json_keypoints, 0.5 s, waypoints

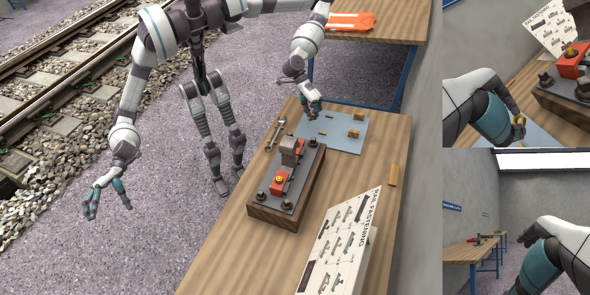R 612 -669 275, 77 -22 -60, 21 -79 57, 119, tips 21 -14 152, 30 130 154, 6 130 155. L 546 316 170, 20 1 -98, -97 -13 -20, 9, tips 22 -36 153, 24 -75 154, 9 -55 78. Base. Camera 1362 -418 1112, -67 20 -71, 44 88 -17
{"right": {"points": [520.0, -642.1, 346.3, 597.5, -614.0, 234.8, 627.2, -724.1, 314.3], "thumb": [21.4, -13.6, 151.9], "index": [29.9, 129.6, 153.6], "middle": [5.8, 130.3, 154.5]}, "left": {"points": [522.8, 314.4, 287.9, 532.1, 313.8, 167.4, 560.4, 317.6, 173.1], "thumb": [21.6, -35.6, 152.7], "index": [23.8, -74.8, 154.2], "middle": [9.0, -55.3, 78.5]}, "base": [0.0, 0.0, 0.000]}

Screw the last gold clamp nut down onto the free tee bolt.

{"right": {"points": [520.2, -642.8, 346.3, 597.8, -614.5, 234.9, 627.6, -724.6, 314.4], "thumb": [21.2, -13.5, 151.9], "index": [30.0, 129.5, 153.6], "middle": [5.7, 130.2, 154.5]}, "left": {"points": [605.9, 205.8, 321.9, 608.1, 200.6, 201.6, 623.3, 213.5, 203.0], "thumb": [22.2, -46.0, 149.9], "index": [24.7, -65.0, 151.1], "middle": [9.0, -55.3, 78.4]}, "base": [-0.1, 0.2, 0.000]}
